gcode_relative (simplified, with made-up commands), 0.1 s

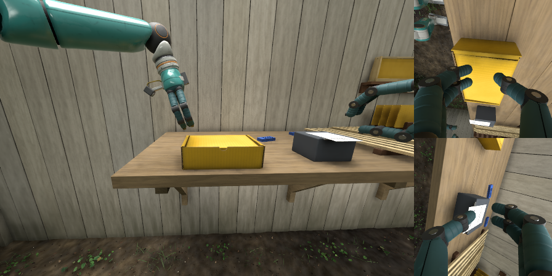R 512 -318 138, 84 26 -47, 37 35 86, 24, tips 0 -20 145, 12 22 146, -12 21 146. L 597 84 120, -5 -33 -94, 99 8 -8, 33, tips 0 25 145, 12 -25 146, -12 -24 146. Base. Head 3 14. Camera 193 5 172, 97 5 -24, 5 -100 0

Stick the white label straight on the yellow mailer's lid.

T1 G91 G1 X5.9 Y-12.5 Z-10.4 A3.5 B-1.8 C-4.5 S23.1
T2 G91 G1 X0.0 Y0.0 Z0.0 A0.0 B0.0 C0.0 S33.0
